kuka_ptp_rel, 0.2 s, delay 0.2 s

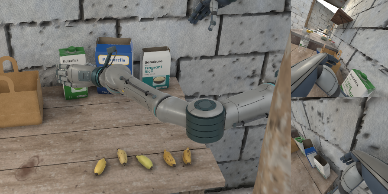R joints 146 43 58 118 79 62 -93, 510 -19 1078, 7 52 -85, 95 -29 -10, 93, tips 15 -10 122, 21 103 119, 4 105 123, -13 105 119, -28 101 98. L joints 85 74 88 87 15 22 -41, 723 416 993, 78 -50 -36, -57 -82 -9, 93, tips 15 13 120, 21 -107 117, 4 -108 122, -13 -108 118, -28 -104 97. Torso joints 736. Camera -169 1142 1646, 52 -64 -56, -77 -64 2

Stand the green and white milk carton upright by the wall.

R: PTP_REL {A1 -0.02, A2 -0.05, A3 0.01, A4 -0.03, A5 0.00, A6 0.00, A7 0.01}
L: PTP_REL {A1 2.42, A2 0.59, A3 -1.41, A4 0.38, A5 5.16, A6 0.91, A7 -5.98}
